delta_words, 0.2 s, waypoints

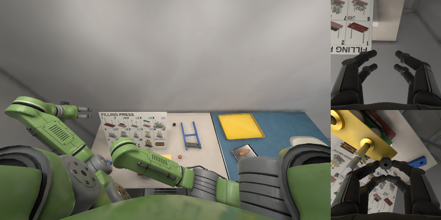R -168 617 122, -15 98 14, -74 -2 -67, 22, tips 18 -19 146, 18 19 147, -18 6 142, -18 -7 142. L -461 527 333, -1 87 50, -100 0 -1, 41, tips 18 29 147, 18 -29 147, -18 -29 146, -18 29 146. Base. Camera 1679, 0 83 56, 100 0 0

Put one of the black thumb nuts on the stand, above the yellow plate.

R right 1 down 2 close 15t500512496i500482494m500496498r500503499 L right 0 tipaway 0 open 1t500499500i500500500m500501500r500500500 B500500500
